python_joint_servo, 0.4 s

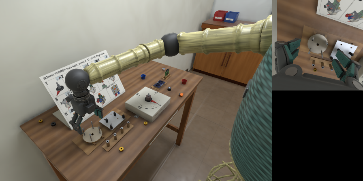R joints 72 10 91 88 72 88 78, 694 182 101, 0 0 -100, 0 -100 0, 105. Torso joints 839. Base. Camera 221 436 648, 50 -63 -59, -79 -62 0
arm.servo_j([1.250, 0.181, 1.595, 1.540, 1.261, 1.530, 1.359])
arm.gripper.move(0.105)
torso.move(0.839)
base.move(0.000, 0.000, 0.000)

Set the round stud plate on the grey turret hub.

arm.servo_j([1.191, 0.168, 1.568, 1.488, 1.202, 1.472, 1.335])
